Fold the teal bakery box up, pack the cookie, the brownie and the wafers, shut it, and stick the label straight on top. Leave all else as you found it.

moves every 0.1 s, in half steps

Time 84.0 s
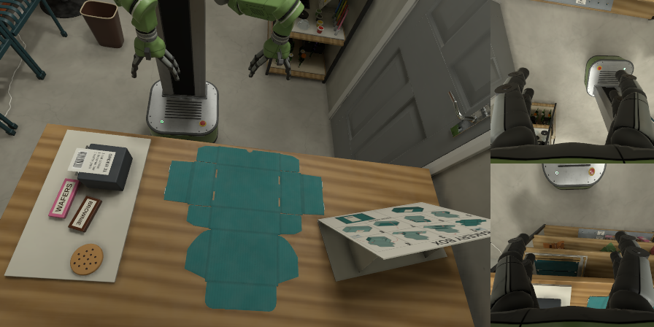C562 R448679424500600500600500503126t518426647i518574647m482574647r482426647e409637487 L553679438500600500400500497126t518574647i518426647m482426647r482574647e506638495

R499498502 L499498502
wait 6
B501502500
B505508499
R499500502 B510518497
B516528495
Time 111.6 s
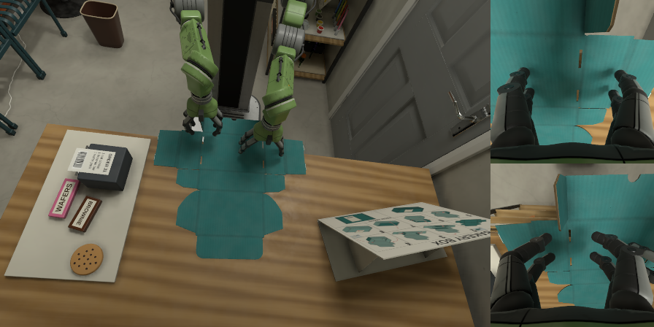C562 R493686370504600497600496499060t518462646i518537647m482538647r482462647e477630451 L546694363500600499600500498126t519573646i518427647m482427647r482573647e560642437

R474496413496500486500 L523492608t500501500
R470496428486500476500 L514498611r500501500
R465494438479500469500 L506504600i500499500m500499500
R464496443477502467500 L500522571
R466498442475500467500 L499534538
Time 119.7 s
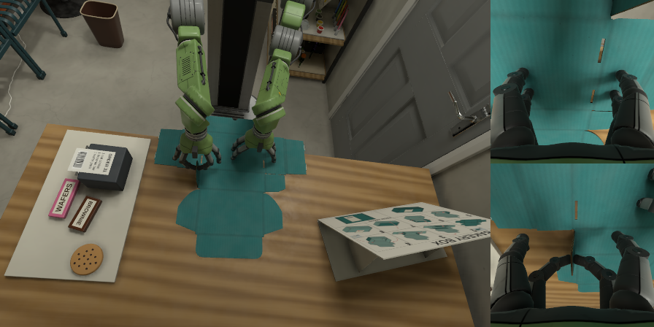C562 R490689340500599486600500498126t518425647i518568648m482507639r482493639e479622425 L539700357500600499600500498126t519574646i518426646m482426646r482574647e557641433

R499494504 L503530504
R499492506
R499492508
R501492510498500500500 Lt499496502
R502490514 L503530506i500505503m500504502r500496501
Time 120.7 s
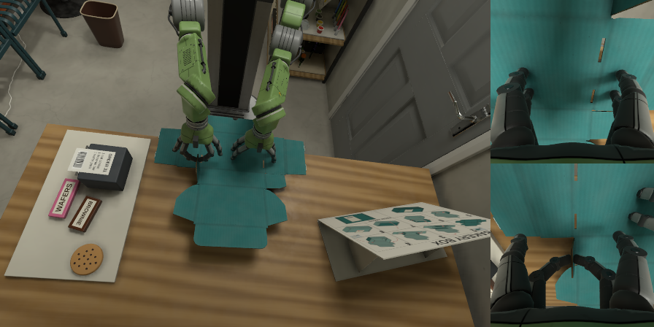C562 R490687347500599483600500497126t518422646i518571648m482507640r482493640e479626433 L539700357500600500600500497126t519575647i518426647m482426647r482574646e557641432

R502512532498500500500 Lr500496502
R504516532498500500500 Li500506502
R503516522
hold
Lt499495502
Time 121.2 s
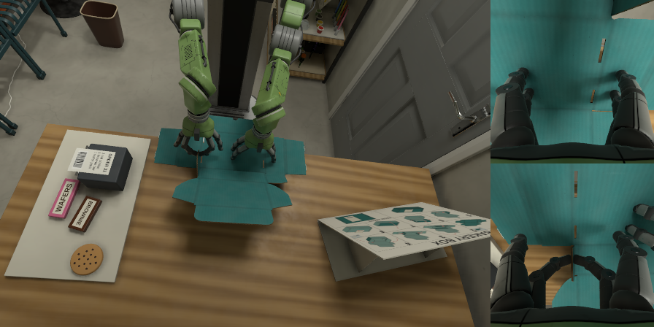C562 R491689352500598481600499497126t518422646i518571648m482507639r482493639e478629440 L539700357500600499600500497126t518575647i518426647m482426647r482574646e557641432

Li500506502
R503510504 Lt499495501
R504516516500500502500
R506524529500502502500 Lt499494501
R505532538500502500500 Lm500505502
R505538536500502500500 Li500507502
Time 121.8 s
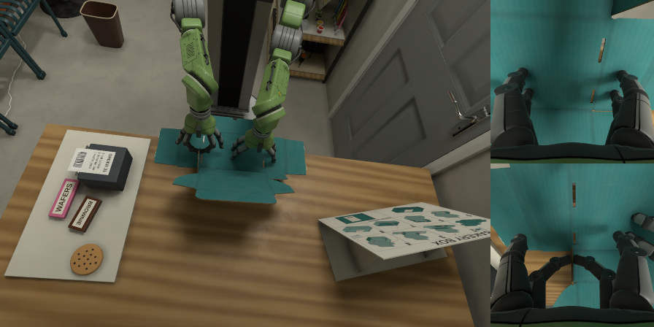C562 R491691356499598479600500496126t518422646i518571648m482506639r482493639e478632445 L539700357500600499600500497126t518575646i518425646m482426647r482574646e557641432

R504542532500500500500 L503522504r500495502
R504546526 L503514504t498494503
R503542518 L503512504t499494503
R502536512i500503499 L503512504i500507503
R501526506
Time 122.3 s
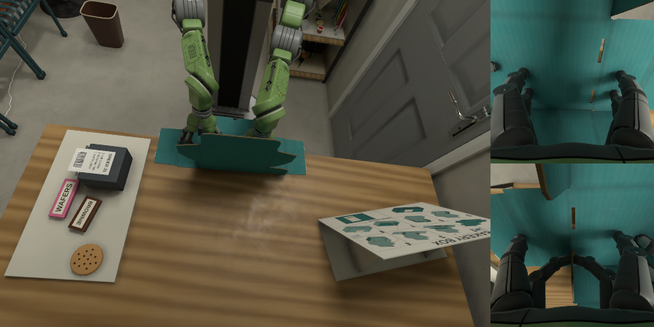C562 R492698362499598478600500496126t518422646i518571648m482506639r482493639e478636451 L539700357500600499600500498126t518574647i518426646m482426647r482573647e557641432

Rt500501500
R500516502t500500499i500504498
Rt500497498i500505497 Lr500497501
Rt500494497i500506497 L503510504i500506502
R502514502 L505490503
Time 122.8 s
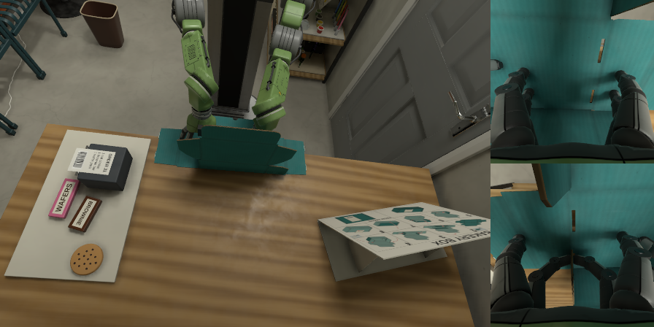C562 R492699362500598478600499496126t518420644i518576645m482506639r482493639e477637451 L539700357500600499600500498126t518573647i518426647m482426647r482573647e557641432

L508468503500500500500t500496501
Rt500505503i500495502 L528458500494500503500t501499500i500503501m500502500r500499500
Rt500508504i500491504 L552462499489500506500t501504499i500496499m500497499r500502499
Rt501510505i500489505 L583472498483500506500t501504499r500503499
Rt501509505 L602476496479502507500t500504499i500495498m500496499
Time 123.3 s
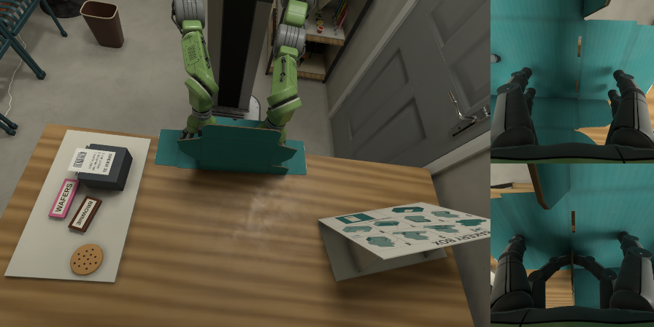C562 R492699361500598478600499496126t518420645i518577645m482506639r482493639e478637451 L546692357498600494600502498126t518572648i518430648m482429648r482571647e562642437

Ri500489505 L612478494479502507500
Rt501504502i500488505 L612478492479500507500
L606478491479500507500
L599480488479500507500
L576486469480500505500
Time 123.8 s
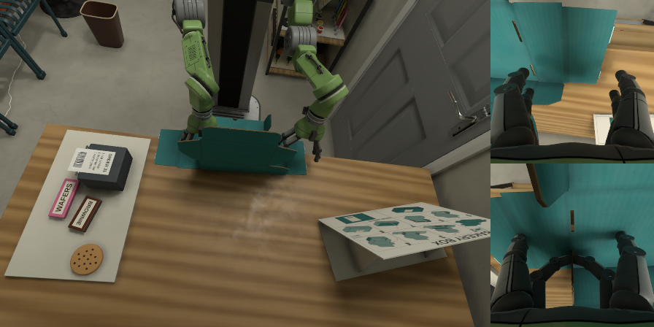C562 R492699361500598478600499497126t519422646i518574647m482506639r482493639e478636451 L577686354490596474599509495126t518574647i518426646m482426647r482574647e574647444

L549494449482500503500
L523504436486500500500
L507512438490500497500
L496530458
L489546481496498499500
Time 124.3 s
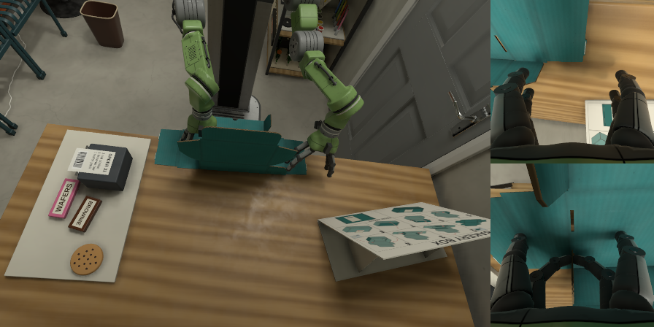C562 R493699361500598478600499497126t519422646i518574648m482506639r482493639e478636451 L584687341489593464599510494126t518574647i518426646m482426647r482574647e577645437

L488546512
L489532536500500498500
L487514554505500495500
L482504561509500495500
L470496561511500492500
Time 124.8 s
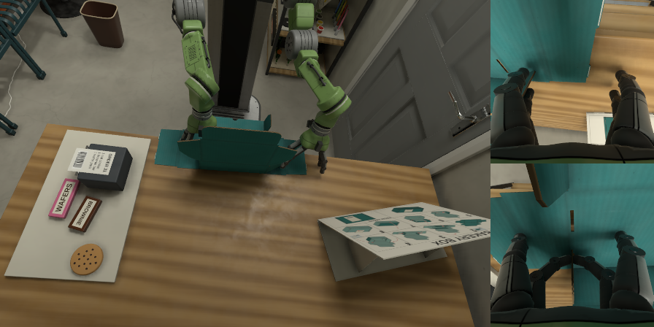C562 R493699361500598478600499497126t519422646i518574648m482506639r482493639e478636451 L582695347491593465600508495126t518574647i518426646m482426647r482574647e575650445

L457494556511500490500m500500499
L446492544513500490500
L437492529513500492500
L433494511511500494500
L429496496508500497500m500497499
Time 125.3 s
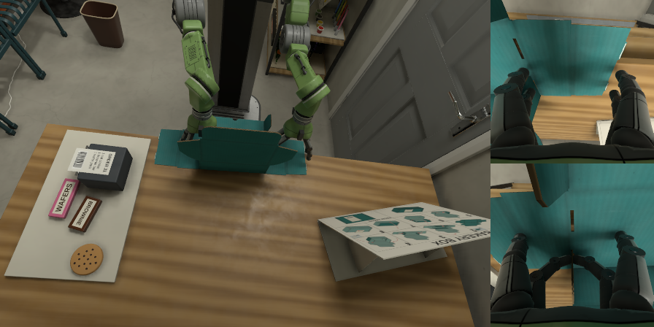C562 R493699361500598478600499497126t519422646i518574648m482506639r482493639e478636451 L570694359498597474600501496126t518574647i518426646m482428647r482574647e569650450

L434498479
L441498468502500500500m500496499
L459498467
L474498473m500497499
L485500480
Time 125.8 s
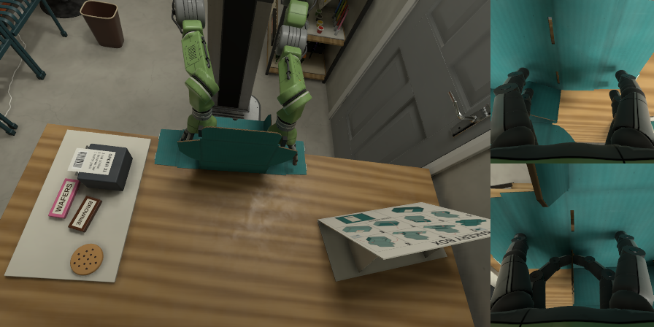C562 R492699361500598478600499497126t519422646i518574648m482506639r482493639e478636451 L556694353499597477600500496126t518574647i518426646m482425646r482574647e565646442

L490498485
L505496507
L521494535m500499500
L529494563496500501500
L524494573492500501500
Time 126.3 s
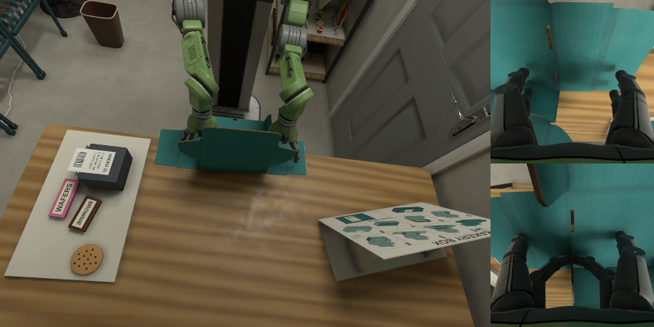C562 R492699361500598478600499496126t519422646i518574648m482506639r482493639e478636451 L558692356499597476600500496126t518574647i518426646m482424646r482574647e566648447

L514496571488500500500m500501501
L506496558488500500500m500502501
L501498534
hold
L500500500
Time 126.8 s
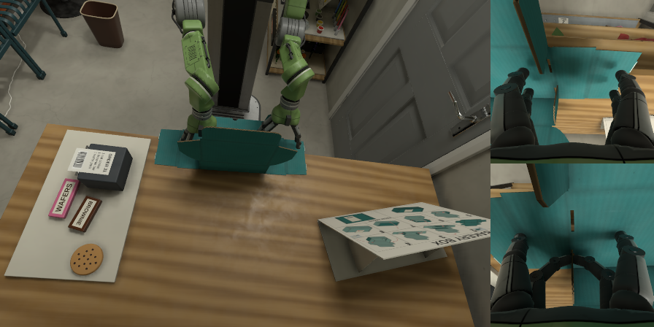C562 R492699361500598478600499496126t519422646i518573648m482506639r482493639e478636450 L560692368499595469600500496126t518574647i518426646m482426647r482574647e567653462

hold
hold
hold
L477484511500496500500t500495500i500506500m500505500r500495500
L453466523502492500500t500489500i500511500m500511500r500490500
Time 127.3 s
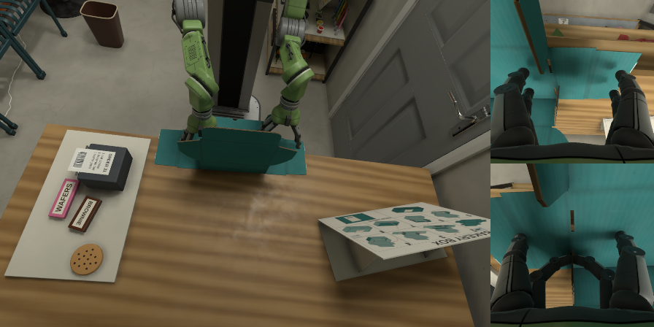C562 R492699361500598478600499497126t519422646i518573648m482506639r482493639e478636450 L559691369499595469600500497126t518573647i518427647m482427647r482573647e567652462

Rt499500499i500502498 L432450534504488499500t500489500i500512500m500511500r500489500
Rt498497497i500506496 L423444543504488501500t500490499i500512500m500510499r500489499
Rt498494495 L424454559503490504500t500493499i500512500m500510499r500489499
Rt498492495i500504497 L434472574499494506500t500494500i500512500m500510500r500489500
Rt500492496i500500499 L442488591495496511500t500494500i500512500m500511500r500488500
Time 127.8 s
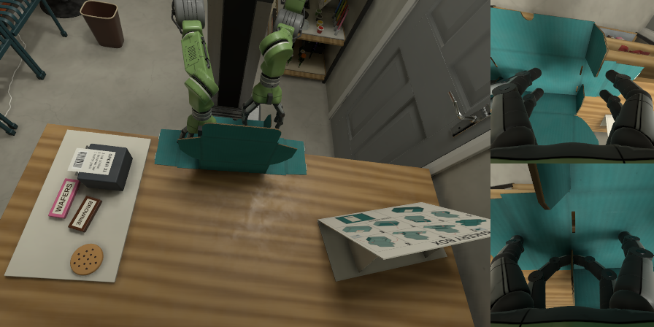C562 R492700361500598478600499496126t517417642i518578644m482506639r482493639e478637451 L541680381500595470600502506096t518558646i518447647m482444647r482555646e565649468

Rt501499501i500496502 L445500599492498513500t500494500i500512500m500512500r500487500
L447518594488498514500t500493500i500512500m500511500r500488500
L447538584482498517500t500492500i500505500m500511500r500495500
L447562568476496517500t500491500i500505500m500505500r500495500
L447578552471496520500t500491500m500505500r500496500
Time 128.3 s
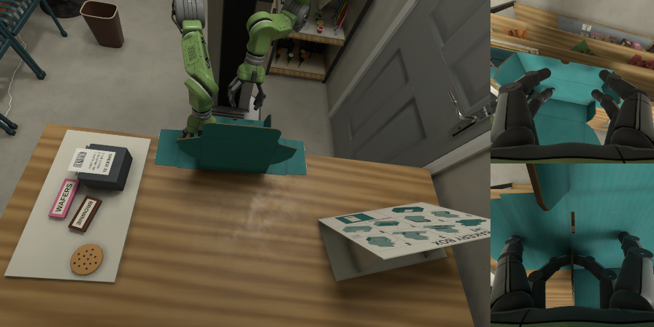C562 R492699361500598478600499496126t518415643i518577645m482506639r482493639e477637451 L527686403490590457599515508072t518547647i518459647m482459647r482542647e575652490

L448588544467496521500t500491500
Rt501511505i500494503 L451590537467494521500t500495500i500512499m500513499r500488499
Rt501514505i500492504 L452592521467492525500t500499500i500501500m500501500r500499500
Rt501515505i500491505 L454592502471492526500t500499500
Rt501512504i500489505 L460578489477494523500
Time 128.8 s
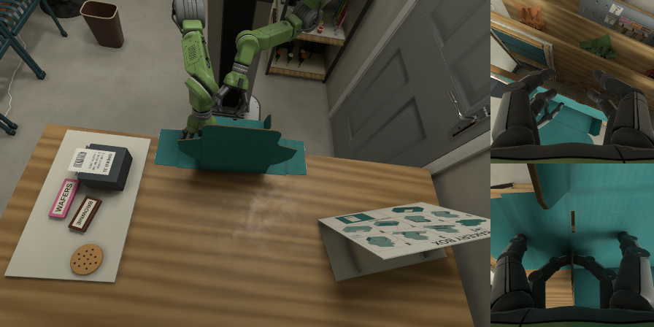C562 R492699361500598478600500496126t519424646i518576646m482506639r482493639e478636450 L514708409478571433593536507059t518540647i518465647m482465647r482535646e589657496

Rt501505502i500487505 L469556480482496519500
Rt500499501i500491503 L479528467t500499500
L488502457497500505500
L493476467
L497460482
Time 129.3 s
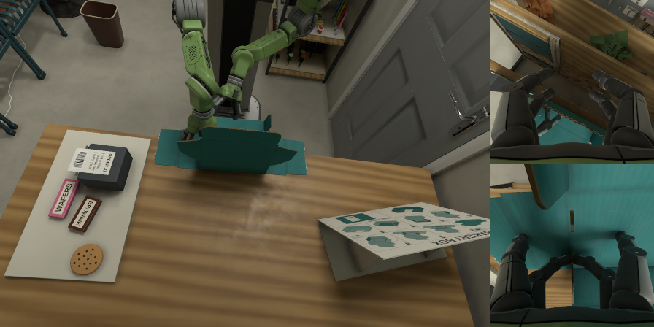C562 R493699361500598478600499496126t519423647i518574647m482506639r482493639e478636450 L509714401473563427590544506060t518538647i518463647m482462647r482537646e585660493

L496448488502500500500
L498446484
L499446478502500502500
L498450470502500502500
R497514508504500501500 L499458462504500501500m500497500
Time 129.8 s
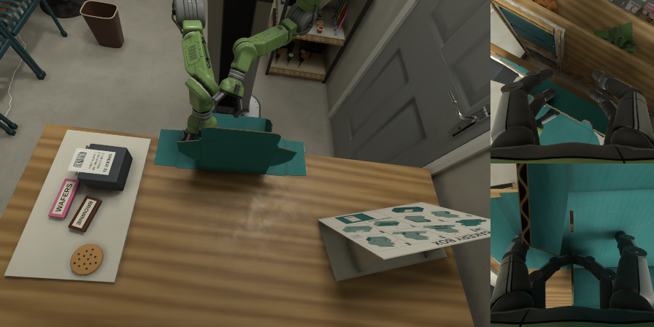C562 R492699361500598478600499496126t519423647i518573647m482506639r482493639e478636450 L509703398473564429590544505060t518538647i518463647m482464647r482537646e583658493

R497512508508500501500 L498466456504500501500
R497512508510500501500 L497480452504502499500m500497500
R499512508510500501500t500498499i500501499 L498488454
R499508508514498500500t500494496i500503497 L499494468m500497500
R499504508520498499500t500490493i500506496 Lm500496500
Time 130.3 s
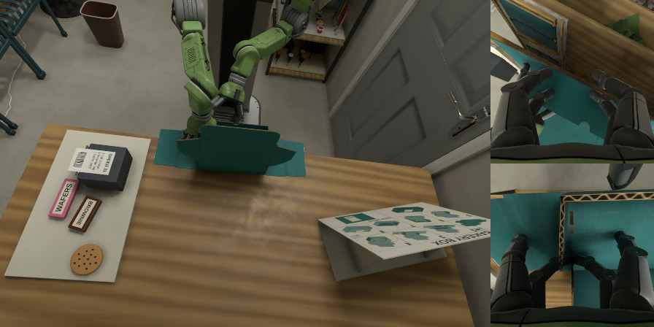C562 R492699361500599485600499496126t518422646i518573647m482506639r482493639e478634446 L509697387471566431590544505060t518538647i518463647m482463646r482537646e576659489

R499500506526500500500t500489492i500506496 Lm500497501
R501496504528500500500t500499500i500502500 Lm500496501
R501496504526500500500t500506504i500498501
R499496506522500499500 Lm500496501
hold
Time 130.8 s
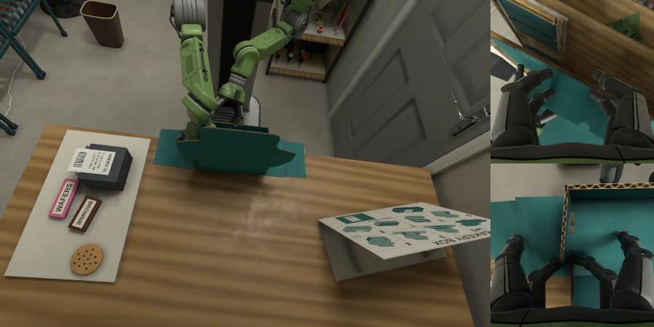C562 R492697361500600506600500496126t518419644i518576645m482506639r482493639e479626434 L509697386471566431590544505060t518538647i518463647m482463646r482537646e576659489

R499502508506500499500
Lm500496501
hold
R501504506t500508502i500495501 Lm500495501
Rt500512503i500489503
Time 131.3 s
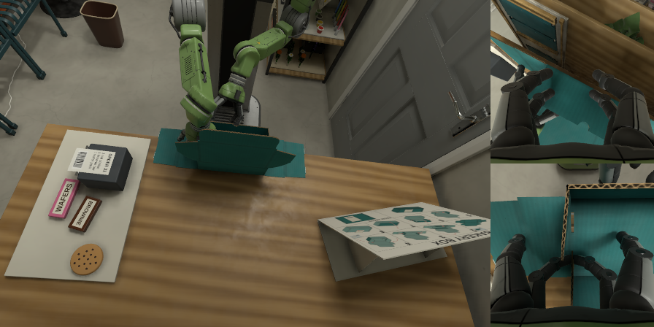C562 R492697361501600508600500496126t518422645i518574646m482506639r482493639e479625432 L509697387472566431590544505060t518538647i518463647m482462646r482537646e576659489

Rt500516505i500484505
Rt500517504i500484504 Lm500496501
Rt500516502i500487502
Rt500511500
Rt500510499i500493500
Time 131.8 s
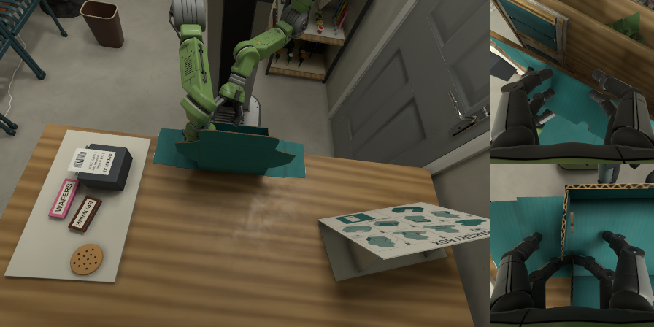C562 R492697361501600508600500496091t518447650i518554650m482506639r482493639e479625432 L509697387472566431590544505060t518538647i518463647m482462647r482537646e576659489

Rt500510498i500494499
hold
hold
hold
hold
Rt500514499i500495499
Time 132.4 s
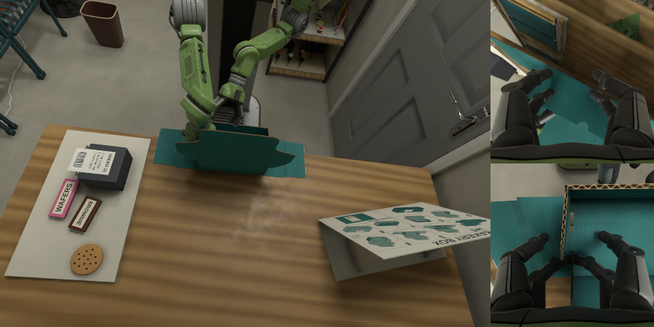C562 R492697361501600508600500496075t518457648i518548649m482506639r482493639e479625432 L509697387472566431590544505060t518538647i518463647m482462647r482537646e576659489

Rt500519501i500484500
Rt500521499i500484500
Rt500520498i500484499 Lm500495501
Rt500521496i500484498
Rt500519496i500484497
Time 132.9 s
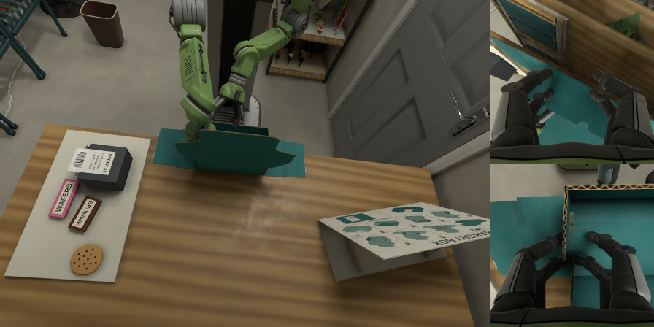C562 R492697361501600508600500496026t518486646i518528648m482506639r482493639e479625432 L509697387472566431590544505060t518538647i518463647m482462647r482537646e576659489

Rt500513496i500485496 Lm500496501
Ri500485496
Rt500503499i500485495
hold
Ri500486493
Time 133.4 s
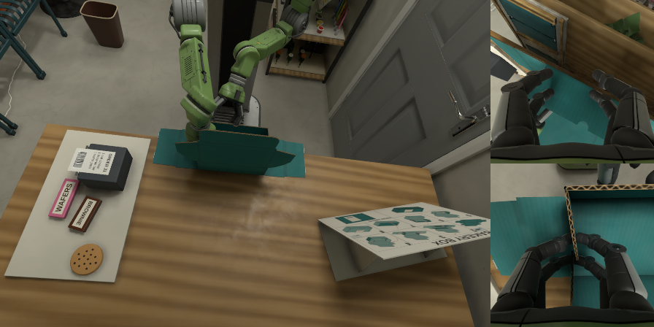C562 R492697361501600508600500496000t518496644i518512644m482506639r482493639e479625432 L509697387471566431590544505060t518538647i518463647m482462647r482537646e576659489

Rt500506498i500486494
Rt500508496
R507504507t500510494
R513504506t500512494e506506497 Lm500497500
R515504506t500513494e508512497 Le495504495
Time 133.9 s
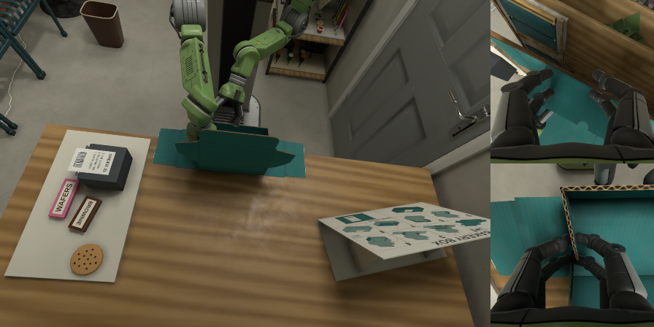C562 R493697361501600508600500496000t518497644i518511644m482506639r482493639e480625432 L509697387472566431590544505060t518538647i518463647m482462647r482537646e576659489

R517504506e508512497 Le495500495
R517506506
R515508506 L500498502502500500500
R509514507 L512496514504500499500
R505520505 L526496527508500497500
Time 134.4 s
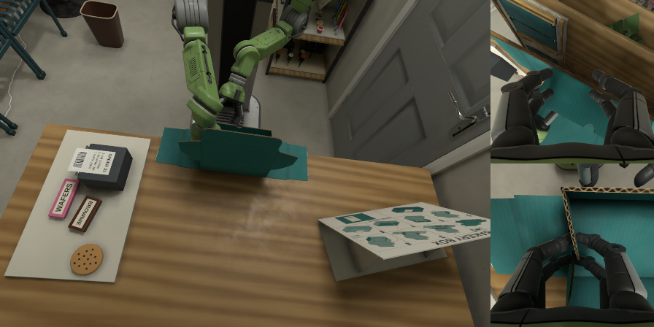C562 R496697361501600508600500496000t518498644i518512645m482506639r482493639e481626432 L509697387472567431590544505060t518538647i518463647m482460647r482537646e576659490

R503520506 L535500521517506492500m500501500
L535504507529510488500m500502500
Rt500501498 L538510495538516484500m500503500
Rt500502497 L539512490546518481500
Rt500502497 L541512490548520481500
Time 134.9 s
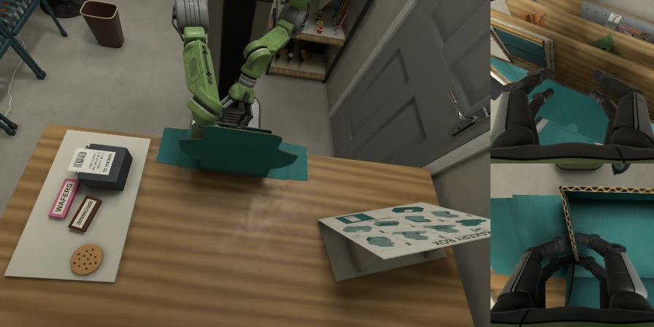C562 R496698361501600508600500496000t518497644i518511644m482506639r482493639e481626431 L518699390473582450594534506060t518538647i518463647m482461647r482537646e572657486

Rt500506496i500489496 L543510490548522481500
Rt500509496i500491497m500487493 L545512492550524485500
Rt500512496 L547510491549522489500
L559508492540518496500
L574508492529514508500
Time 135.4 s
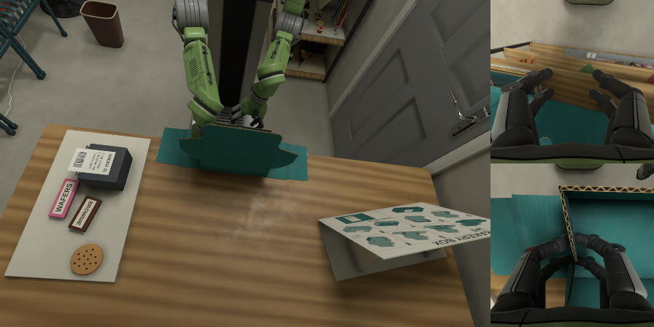C562 R496698361501600508600500496000t518496644i518510643m482506639r482493639e481627432 L531702389478598496598521498060t518538647i518463647m482462647r482537646e565651465

L592510493517508520500
L608508493508502531500
L617510496503498536500
L617510496499496536500
L617512496495492535500
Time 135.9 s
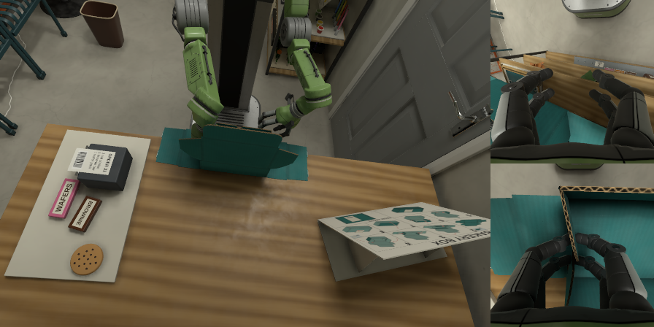C562 R496698361501600508600500496000t518497644i518511643m482506639r482493639e481627432 L555704388456590504590544497060t518538647i518463647m482462647r482537646e573650461

L615514498491486536500
L615518500487480536500
L613520500483476537500
L611520500483474535500
L602520496484476533500
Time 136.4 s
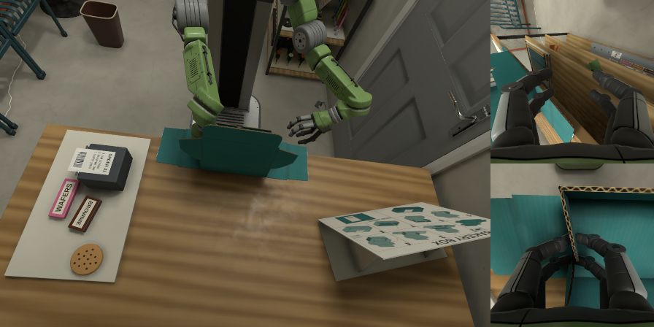C562 R496698361501600508600500496000t518497644i518511644m482506639r482493639e481627432 L584708387429569487570572503060t518538647i518463647m482462647r482537646e587651457

L582524482483476523500
L562526467482478513500
L539524462482480504500
R499516506502500500500 L523516464486484500500
L509510479
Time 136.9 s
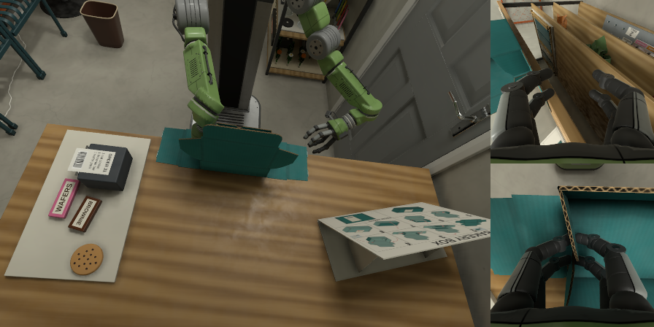C562 R496698361500600508600500496000t518497644i518511644m482506639r482493639e481627432 L601713380423553464556583502060t518538647i518463647m482462647r482537646e598651453

L501504490498496498500
hold
hold
hold
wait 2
L496498499
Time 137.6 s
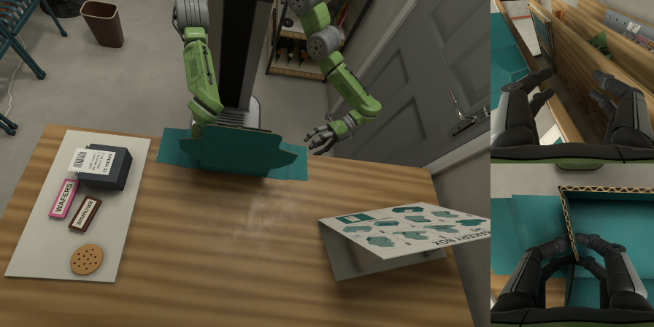C562 R496698361501600508600500496000t518497644i518511644m482506639r482493639e481627431 L602714378425553460557582502060t518538647i518463647m482462647r482537646e598652453

hold
L498498500
hold
hold
L491514481500502500500
L483528464500506500500
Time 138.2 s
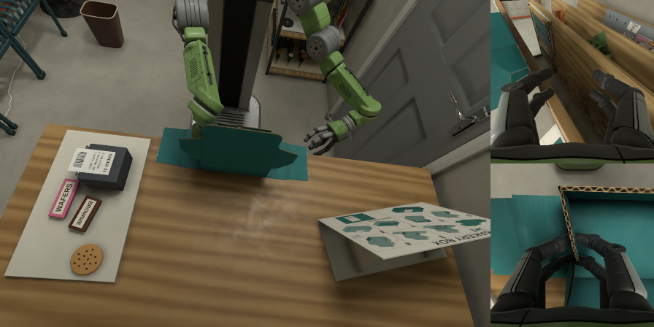C562 R496698361501600508600500496000t518497644i518511644m482506639r482493639e481627431 L602714377425553460557582502060t518538647i518463647m482462647r482537646e599651451

L471526464
L464516477502502498500
L470496490503500492500
L484474498504500485500
L494446501507500475500
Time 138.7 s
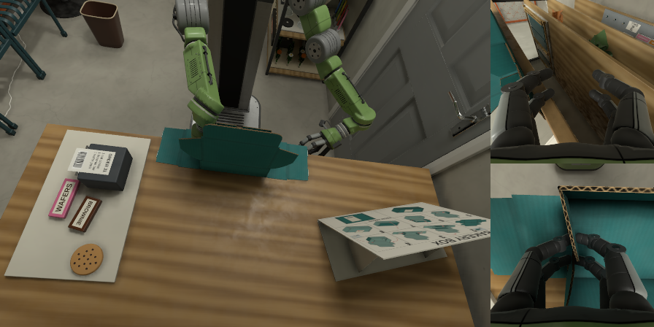C562 R496698361501600508600500496000t518497644i518511644m482506639r482493639e481627432 L595717371426557464561579502060t518538647i518463647m482463647r482537646e596652449

R501514506 L500426502511498466500e454506535
R501510506 L498414502514500458500m500499499e455500527
R499504506 L492412501516502453500
R499500506 L484412498517504451500
R501496506 L476414499518506453500m500497500
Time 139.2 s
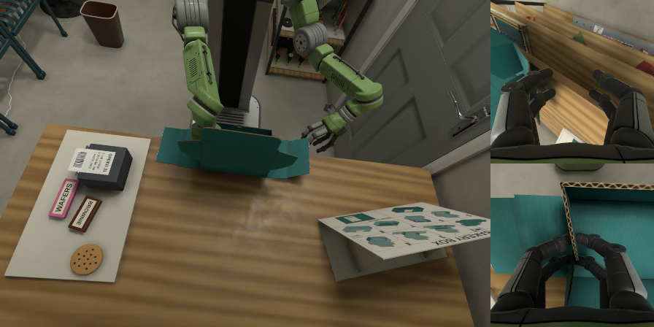C562 R496697361500600508600500496000t518497644i518511644m482506639r482492639e481626432 L595697371453584472585551510060t518538647i518463647m482464646r482538646e585650455

L468414501518510453500m500496500
L460418504516514453500
R501500506 L450426505514516460500m500496500
L438434505513518466500
L430446504514520474500
